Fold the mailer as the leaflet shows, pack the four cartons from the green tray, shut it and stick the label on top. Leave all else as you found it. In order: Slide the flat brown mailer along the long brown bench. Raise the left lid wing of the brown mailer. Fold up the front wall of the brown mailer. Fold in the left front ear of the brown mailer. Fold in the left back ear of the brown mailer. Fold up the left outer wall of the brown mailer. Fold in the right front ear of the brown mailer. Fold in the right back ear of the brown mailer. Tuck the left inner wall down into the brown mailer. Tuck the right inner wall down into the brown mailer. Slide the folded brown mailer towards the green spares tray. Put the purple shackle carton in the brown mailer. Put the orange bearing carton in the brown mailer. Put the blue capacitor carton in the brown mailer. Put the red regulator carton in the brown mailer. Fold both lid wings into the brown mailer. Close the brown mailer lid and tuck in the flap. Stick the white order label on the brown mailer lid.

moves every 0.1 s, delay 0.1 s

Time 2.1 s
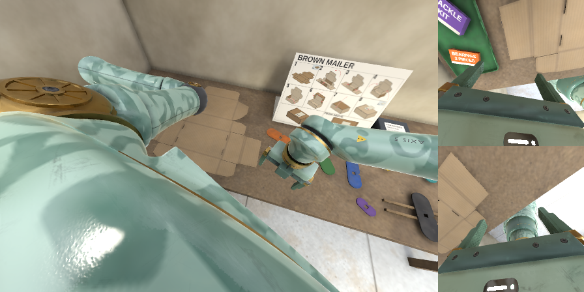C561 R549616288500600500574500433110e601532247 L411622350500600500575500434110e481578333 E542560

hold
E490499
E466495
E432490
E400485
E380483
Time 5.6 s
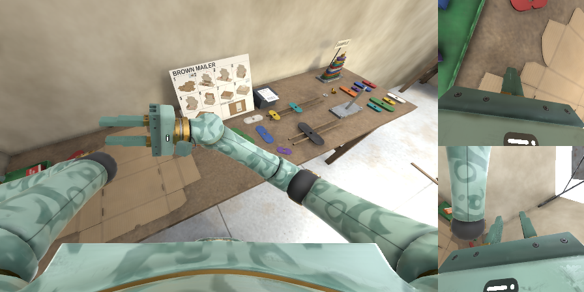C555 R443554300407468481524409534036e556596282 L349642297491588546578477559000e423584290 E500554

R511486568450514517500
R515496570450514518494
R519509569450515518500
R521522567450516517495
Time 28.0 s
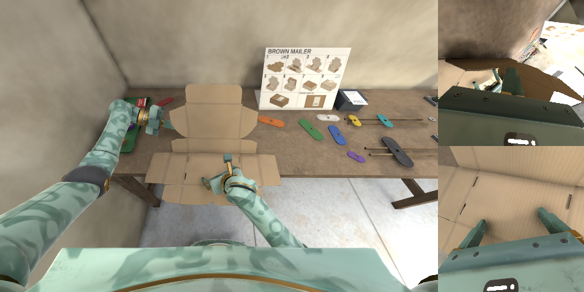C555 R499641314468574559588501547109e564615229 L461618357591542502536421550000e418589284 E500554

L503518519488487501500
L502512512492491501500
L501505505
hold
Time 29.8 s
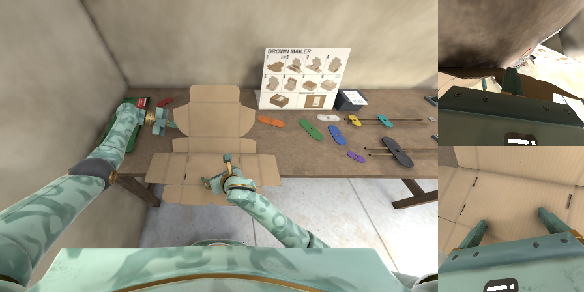C555 R499641314468574559589501547110e572614238 L462624365589544512526431568000e421587288 E500554

R500491513501503500500 L447509483502500501500
R501494508495504498500 L456506468504500503500
R501499505490505497500 L469504456506499506500
R501501506489505497500 L483501451509499507500
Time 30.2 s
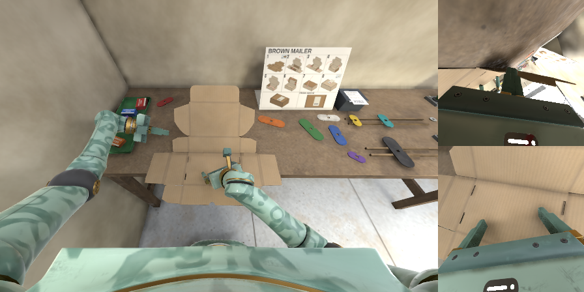C555 R499638318472576559591500542110e571614242 L442627355587547514527429565000e412589281 E500554

R501501508489506496500 L491500446510499508500e481531430
R501501509489506496500 L495499441511499508500e486524427
R501501510488506496500 L497499437511499509500e490518424
R501501509488507495500 L504501436511500508500e498513424
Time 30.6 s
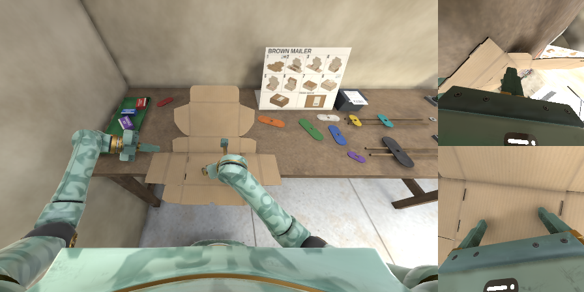C555 R500639322481586548594501534110e560614245 L438627332580555523535424555000e403602252 E500554

R501501509487507495500e473493518 L511504436510500508500e509511425
R501501507488506496500e478492519 L520507439509500507500e521509429
R502503506489505496500e485492518 L528510442508499506500e532506432
R501509504e498494516 L533512445507499505500e541502435
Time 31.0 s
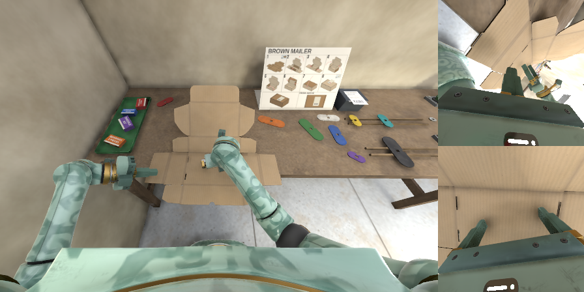C555 R500639325491594533597501525110e549611252 L443629307573560532544422544000e406606221 E500554

R500513504498502499500e507497511 L535513446507500505500e549496436
R500510502 L536514447508500506500e557489437
R500508501 L536517451508499506500e563482442
L537525468505499504500e560485463
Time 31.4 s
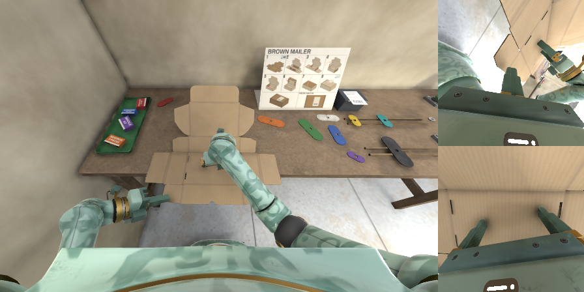C555 R500642327494595531597499523110e548609258 L456634288569561539549421537000e426605195 E500554

L536530484502500502500e548491484
L523521494e526497497
L508508498e508499500
hold
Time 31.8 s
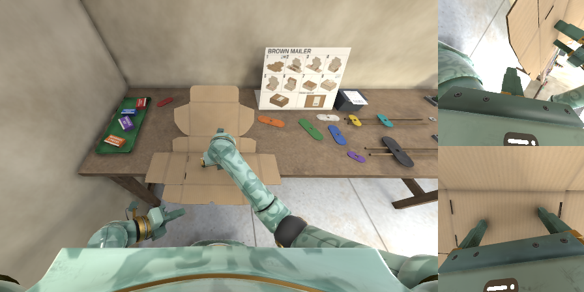C555 R500641327494595531597499523110e548609257 L469644278566561543552421533000e446600184 E500554

hold
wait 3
L499499501
hold
hold
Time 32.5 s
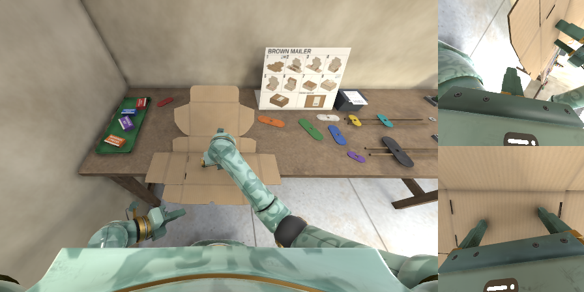C555 R500641327494595530597499523110e548609257 L469644278566561543552421533000e446600184 E500554

L503502502
R500509501 L516512510e506505508
R500510501 L529517517500499500500e501509513
L523500515e491506509
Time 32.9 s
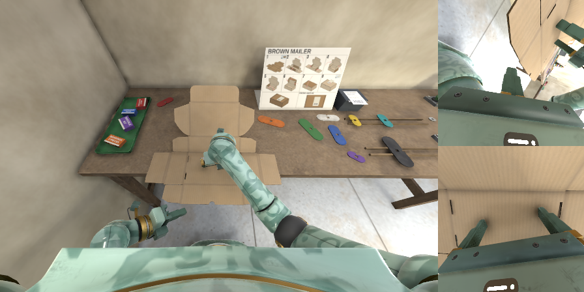C555 R500641327494595530597499523110e548609257 L470645279566562543552421533000e446601186 E500554

L509478509e488503503
L502468510e492503505
L503470514e497507511
L504472520e498510518
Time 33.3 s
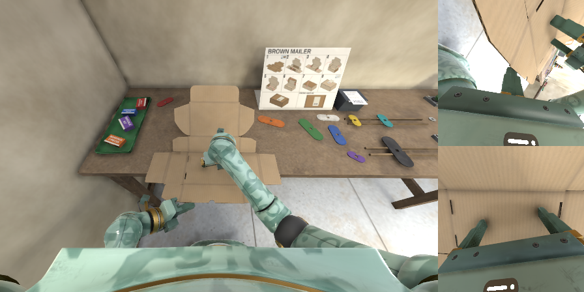C554 R500641327494595531597499523110e548609258 L477642284566562543552421534000e443603188 E500554

L503474523e497513524
L501476528
L500479531
L500486535
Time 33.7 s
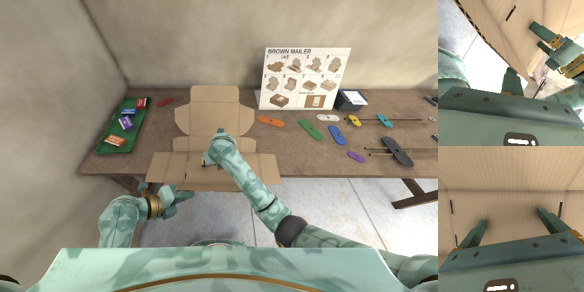C554 R500641327494595531597499523110e548609258 L478632290566562543552421534000e441608197 E500554

L500492537e497513540
L500499534e501510535
L500502529e502506528
L500504519
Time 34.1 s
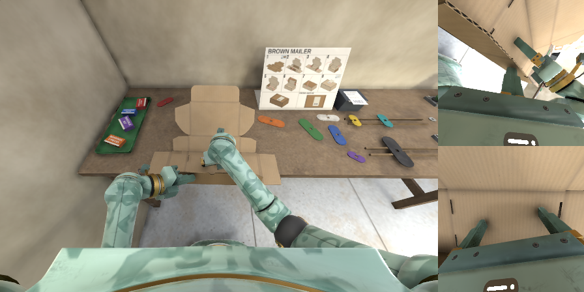C555 R500641327494595531598499522110e548609257 L478627305566562543552422534000e439613212 E500554

L500504507
L499500483
L498497460e501489457
L496506450e503483444
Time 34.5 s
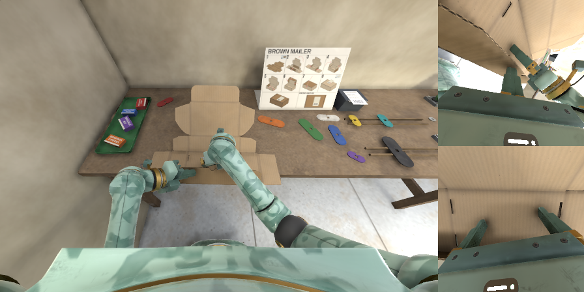C555 R500641327494595531598499522110e548609257 L478628309566561543551421533000e439614214 E500554

L494516454e503479446
L495515471e501485466
Le500493487
hold
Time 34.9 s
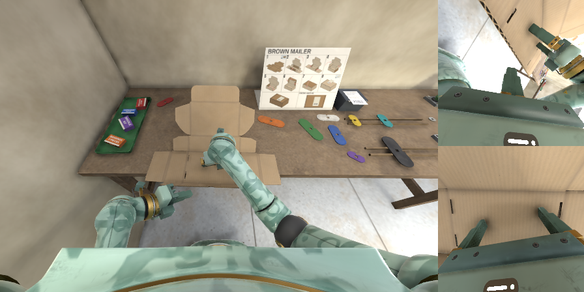C555 R500641327494595531598499522110e548609258 L476631291566561544551421534000e440607194 E500554

hold
hold
hold
L485504502499502501500
L469507503499503501500
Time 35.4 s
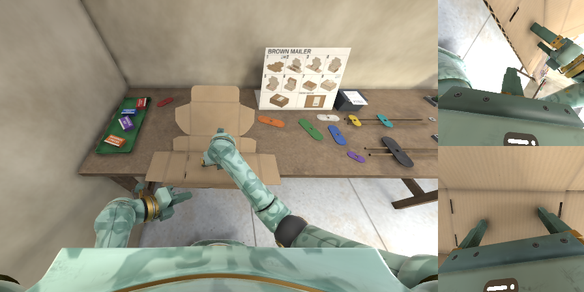C555 R500642327494595531598499522110e548609257 L476632290566561544551421534000e440606194 E500554

L461509504499504501500e465501508
L462509504499504501500e469499508
L462510504499504502500e469498508
L465508506499503502500e470498510
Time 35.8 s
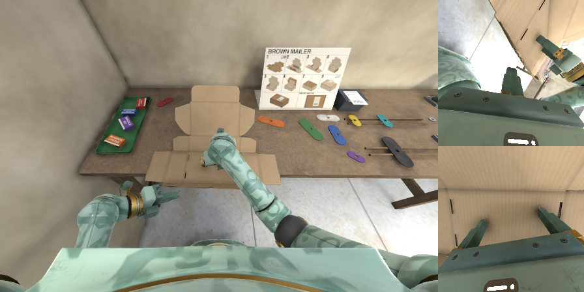C555 R500641327494595531598499522110e548609257 L464635290567563540554422532000e427607197 E500554

L479495519e475503521
L495482533500501500500e481507535
L511478537e490509540
L522482534e500510538
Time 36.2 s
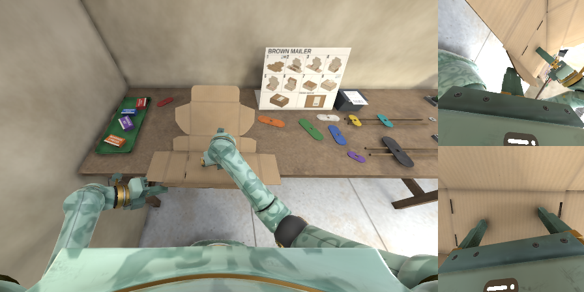C555 R500641327494595531598499522110e548609257 L453634298567564537556423531000e416607206 E500554

L532489526e512511531
L539496519e522511522
L541503507e528509508
L539508498e531506496
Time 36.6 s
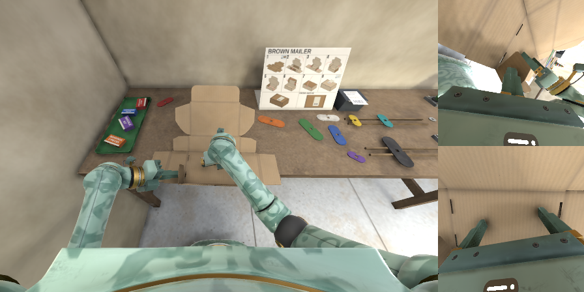C555 R500641327494595531598499522110e548609257 L464629309567565536557424531000e420612219 E500554

L532511489
L523512485
L513509488
L503504495
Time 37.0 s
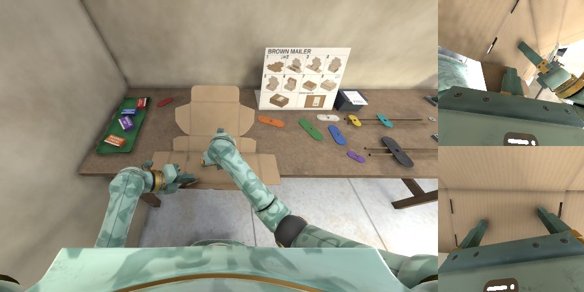C555 R500642327494595531598499522110e548609258 L478633306567564537557423530000e430613216 E500554

L490495508
L478488518
L468486518e475499520
L462489512e472496512
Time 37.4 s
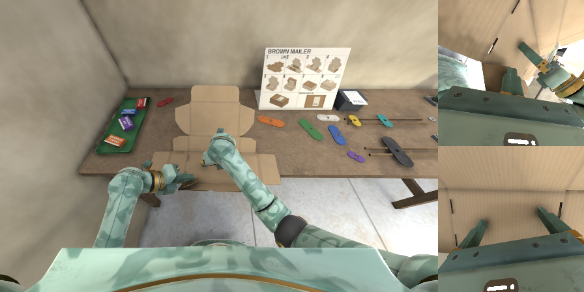C555 R500642327494595531598499522110e548609258 L476632306567564537556423530000e427613218 E500554

L456492511e469493510
L454496516e469492514
L461502528499503501500e473493529
L471507539499506502500e480493544
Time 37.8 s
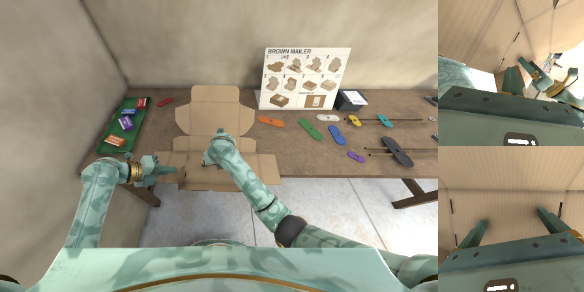C555 R500641327494595531598499522110e548609258 L459628312567564537557423530000e415611223 E500554

L479510545499508503500e488492552
L483512546499508503500e495491554
L486513547499509503500e499488557
L488514548499510503500e504485558
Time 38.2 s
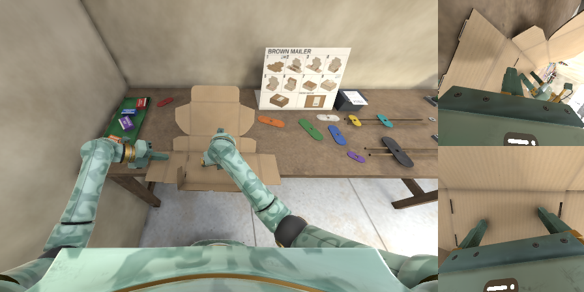C555 R500642327494595531598499522110e548609257 L448631328569566530561425526000e409607243 E500554

L495517547499507503500
L503518543500503502500
L506512527
L504505511
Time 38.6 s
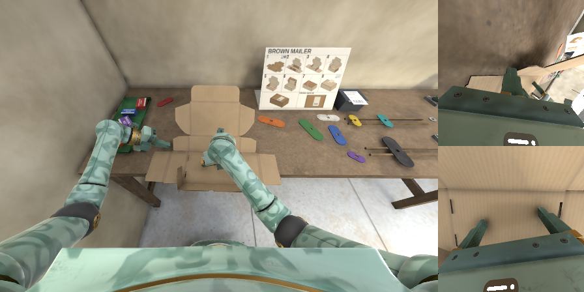C555 R500641327494595531598499522110e548609257 L444638349570569520566427520000e413601266 E500554

hold
hold
hold
hold
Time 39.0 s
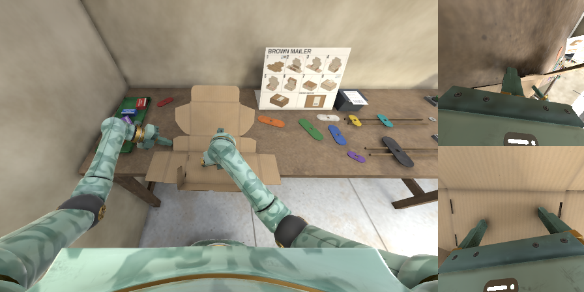C555 R500641327494595531598499522110e548609257 L445639352569569521566428520000e414600268 E500554

L501501500
hold
L501501500
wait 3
L514501502
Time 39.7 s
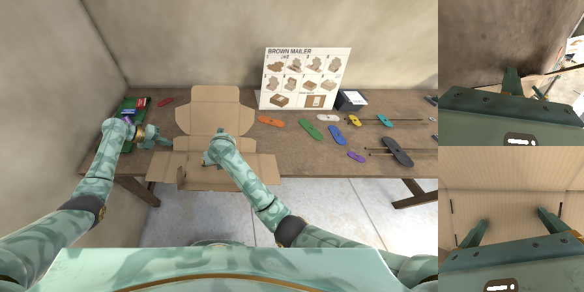C555 R500641327494595531598499522110e548609257 L445639351569569521566428520000e414600268 E500554

L525499502
L522489494500501500500
L514479484
L517475477
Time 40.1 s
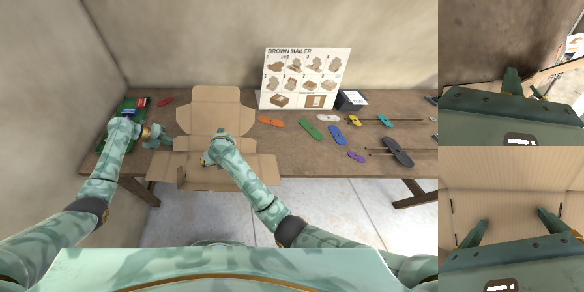C555 R500641327494595531598499522110e548609257 L452636350569569521567428519000e416601267 E500554

L525477475499500500500e500509481
L534484478e509510485
L540493484
L541504494
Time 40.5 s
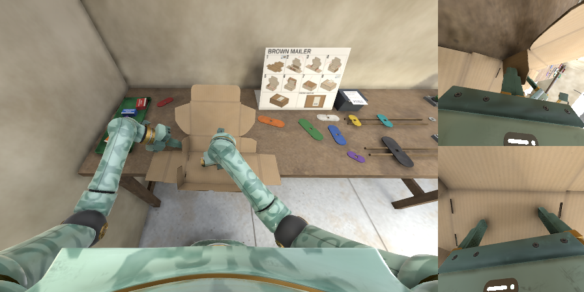C555 R500641327494595531598499522110e548609257 L463628340568570521567428520000e416605260 E500554

L540512502
L531516509
L521516511
L510511509
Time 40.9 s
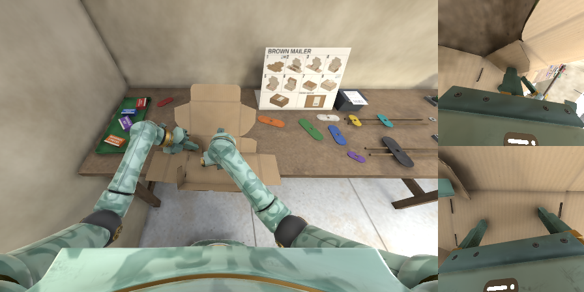C555 R500641327494595531598499522110e548609257 L478633342569570520567428520000e425607260 E500554

L502505503
L490493495
L478483488e483501489
L468480489e477499490
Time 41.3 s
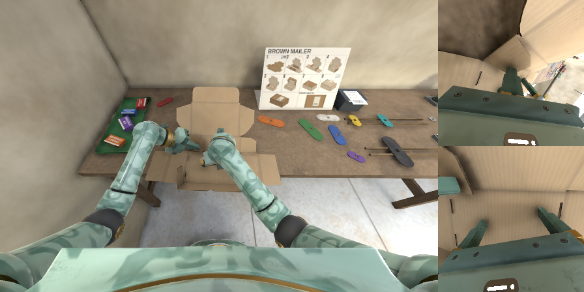C555 R500641327494595531598499522110e548609257 L478633342569570520567428519000e426607261 E500554

L461485492e473496492
L453492488500498499500e469496483
L448499479500495499500e469499468
L450503470501486497500e478506447
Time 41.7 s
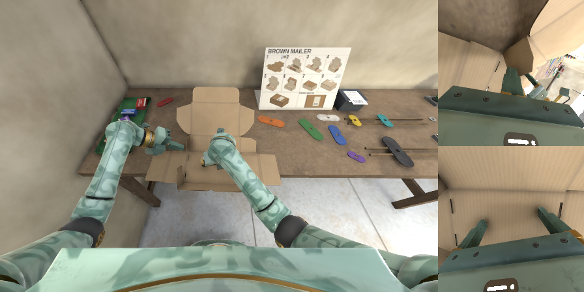C555 R500641327494595531598499522110e548609257 L460627336569569522566428521000e415607256 E500554

L456505464502478496500e492510430
L460507459503474496500e505509420
L462509455503474496500e517504419
L469515449502480497500e524498423
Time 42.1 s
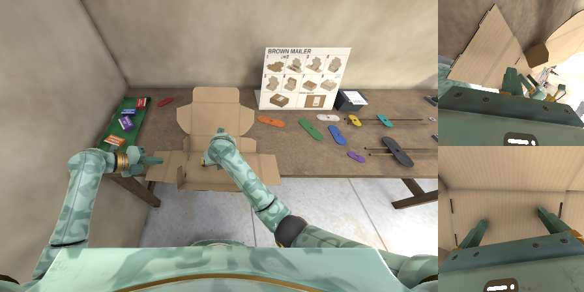C555 R500641327494595531598499522110e548609257 L442629320562564545553423536000e411609230 E500554

L478522448501487498500e527493433
L484534460500492499500e528494453
L487541476500494499500e526498475
L492530490
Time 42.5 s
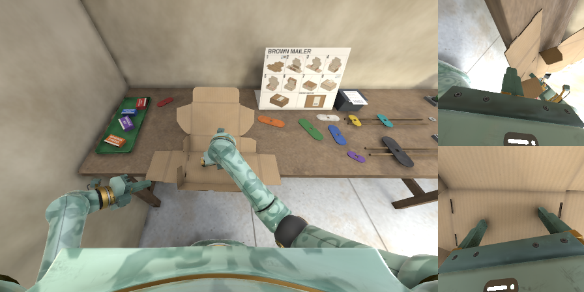C555 R500641327494595531598499522110e548609258 L433639302555562556544421543000e421608203 E500554

hold
L500502500
hold
L502502503
